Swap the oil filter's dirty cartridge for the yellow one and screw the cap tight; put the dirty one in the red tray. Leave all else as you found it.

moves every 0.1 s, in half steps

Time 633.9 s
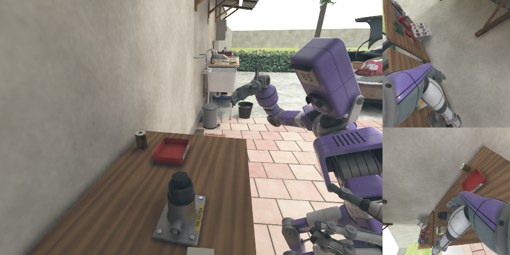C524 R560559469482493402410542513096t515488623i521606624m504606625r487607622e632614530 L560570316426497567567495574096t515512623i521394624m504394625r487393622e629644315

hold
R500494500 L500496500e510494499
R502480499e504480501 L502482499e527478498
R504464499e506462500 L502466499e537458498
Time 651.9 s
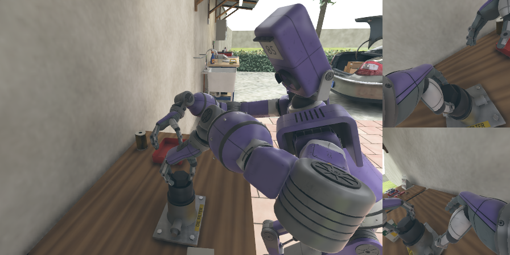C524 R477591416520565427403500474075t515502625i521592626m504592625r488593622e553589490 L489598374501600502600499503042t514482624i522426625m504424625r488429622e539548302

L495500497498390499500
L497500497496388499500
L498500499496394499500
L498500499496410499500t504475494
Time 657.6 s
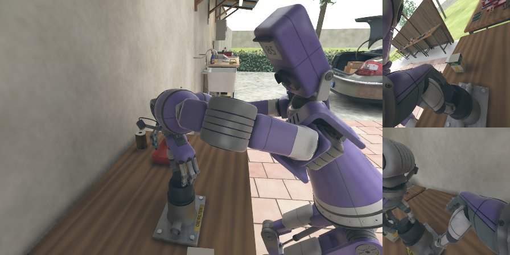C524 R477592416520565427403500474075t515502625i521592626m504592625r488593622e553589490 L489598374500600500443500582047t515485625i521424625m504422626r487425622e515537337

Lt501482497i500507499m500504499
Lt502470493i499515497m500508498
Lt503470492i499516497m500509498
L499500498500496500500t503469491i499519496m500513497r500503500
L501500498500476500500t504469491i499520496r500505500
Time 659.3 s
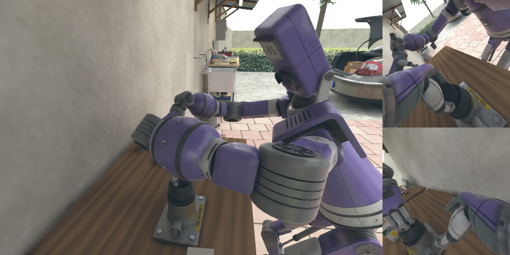C524 R477591416520565427403500474075t515502625i521592626m504592625r488593622e553589490 L489598373500600499468500405042t515481624i522425625m504424625r487430622e532547308

L498500501500392500500t502474494
L498500501502394499500t502476494m501509498
L498500501502396499500
L498500501500396500500t501478495i499515497m501508498
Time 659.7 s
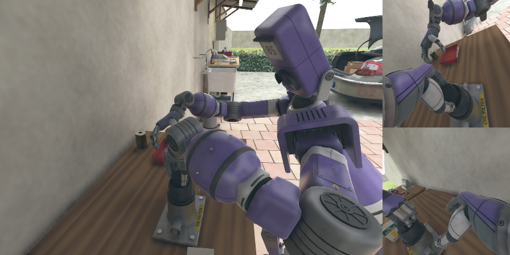C524 R477591416520565427403500474075t515502625i521592626m504592625r488593622e553589490 L489597373500600500543500410042t515481624i522425625m504424625r487430622e544561296

L498500501500394500500t501479495i499513497m501507498
L496500501500394500500
L496500501500392500500
L498500499500388500500m500506499e471406529
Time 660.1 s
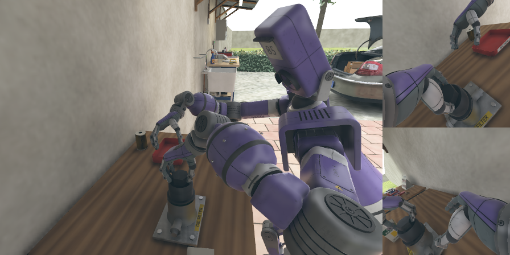C524 R477591416520565427403500474075t515502625i521592626m504592625r488593622e553589490 L489597374500600501594500465042t513482624i522426625m504424625r487430622e544561296

L498500499500390500500t504476495
L498500499498388499500m500507499e445368576
L498500499498390499500
L496500499500392500500
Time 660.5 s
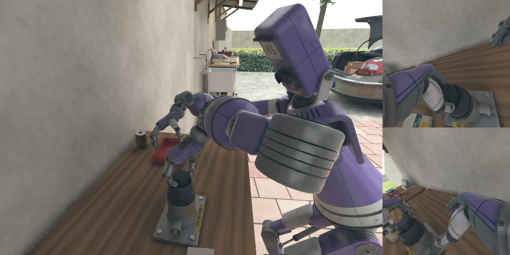C524 R477591417520565427403500474075t515502625i521592626m504592625r488593622e553589490 L489597374500600501591500542042t514482624i522426625m504424625r487430622e535537310

L498500499500390500500
L498500499500402500500
L498500499498420499500
L498500499499452498500
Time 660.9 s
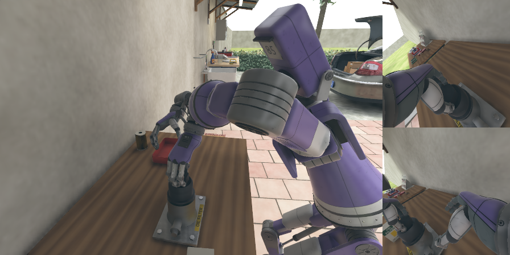C524 R477592417520565427403500474075t515502625i521592626m504592625r488593622e553589490 L489597374500600500548500588042t514482624i522426625m503424626r487430622e527525329

L499500498500478500500t504477495m501506498
L499500498
hold
L498500499499500498500t504479496i499511498
Lt502491499i499505500m500503500
Lt500501500i500499500m500500501
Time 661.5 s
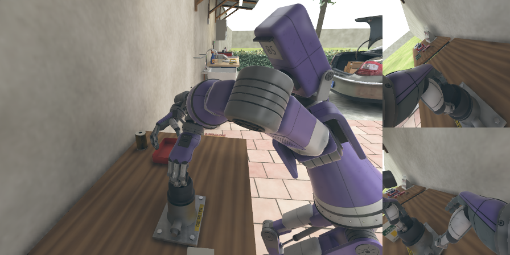C524 R477591417520565427403500474075t515502625i521592626m504592625r488593622e553589490 L489597374499600500543500590043t514483624i521426625m503424626r487430622e526524331

Lt500501500m500499500r500499500
Lt500501500i500498500m500498500r500498500
Lt500501500i500498500m500497500r500497500
Lt501503500i500496500m500496500r500495500
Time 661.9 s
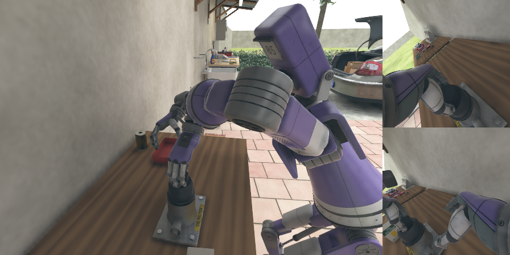C524 R477592416520565427403500474075t515502625i521592626m504592625r488593622e553589490 L489597374500600500543500590048t513486624i522423625m503422626r487428622e526524331

Lt501507500i500492500m500493500r500488500
Lt502506500r500488500
Lt501503500
hold
